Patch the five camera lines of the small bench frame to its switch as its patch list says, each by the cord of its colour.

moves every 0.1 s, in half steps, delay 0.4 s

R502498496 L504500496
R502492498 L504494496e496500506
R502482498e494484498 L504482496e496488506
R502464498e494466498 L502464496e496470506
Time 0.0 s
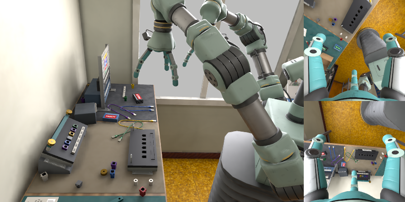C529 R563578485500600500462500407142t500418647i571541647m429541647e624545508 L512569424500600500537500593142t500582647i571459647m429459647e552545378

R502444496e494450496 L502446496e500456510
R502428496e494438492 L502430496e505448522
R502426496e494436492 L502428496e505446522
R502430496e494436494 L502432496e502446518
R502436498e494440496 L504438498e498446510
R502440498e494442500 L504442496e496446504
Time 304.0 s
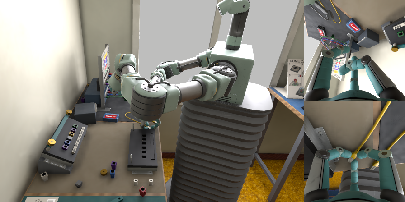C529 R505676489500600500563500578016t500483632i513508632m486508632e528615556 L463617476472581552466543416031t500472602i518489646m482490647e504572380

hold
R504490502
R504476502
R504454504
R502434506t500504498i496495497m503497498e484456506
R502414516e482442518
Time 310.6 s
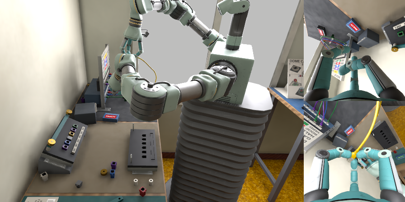C529 R476579505482598496525501403013t500484632i512507632m487507632e538525556 L463617476472581552466543416031t500471602i518489646m482490647e504572380

R469490529500552506500e480526480
R469492529500552506500e477528477
R469492529500554506500e477530473
R469492529502552506500e475532467
R471492529502552504500e475534463
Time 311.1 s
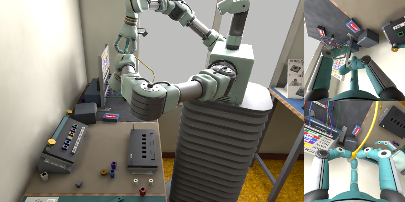C529 R469578510480598503491501400013t500484632i512507632m487507632e537526553 L463617476472581552466543416031t500472602i518489646m482490647e504572380

R475492525502544504500e477530463
R480494520500536504500e479524466
R490496514e485520478
R498496508500512502500e492514484
R502496504m502496497
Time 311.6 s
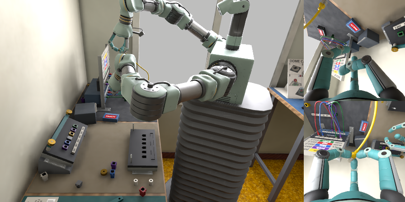C529 R462577516479597511458501409013t500484632i512507632m487507632e533531549 L463617476472581552466543416031t500471602i518489646m482490647e504572380

hold
hold
hold
hold
hold
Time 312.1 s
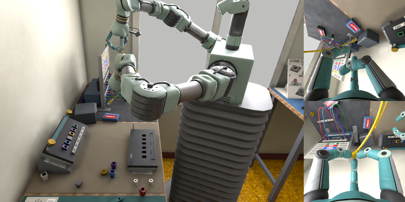C529 R459576518479597514444500417013t500484632i512507632m487506632e531534546 L463617476472581552466543416031t500471602i518489646m482490647e504572380

R506500504m501496499
hold
hold
hold
hold
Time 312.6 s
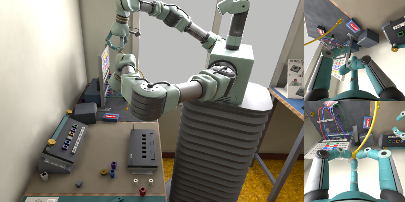C529 R459576518479597515443500418013t500484632i512507632m487506631e531534546 L463617476472581552466543416031t500471602i518489646m482490647e504572380

hold
hold
hold
hold
hold
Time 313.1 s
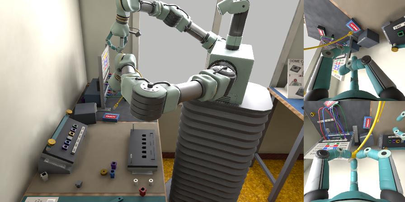C529 R459576519479597515443500418013t500484632i512507632m487506632e531534546 L463617476472581552466543416031t500472602i518489646m482490647e504572380

hold
hold
hold
hold
hold
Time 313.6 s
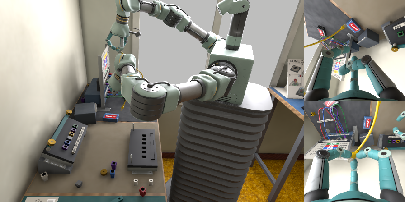C529 R459576519479597515443500418013t500484632i512507632m487506632e531534546 L463617476472581552466543416031t500471602i518489646m482490647e504572380

hold
hold
hold
hold
hold
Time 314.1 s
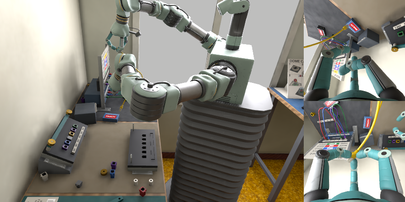C529 R459576519479597515443500418013t500484632i512507632m487506632e531534546 L463617476472581552466543416031t500471602i518489646m482490647e504572380

hold
hold
hold
hold
hold
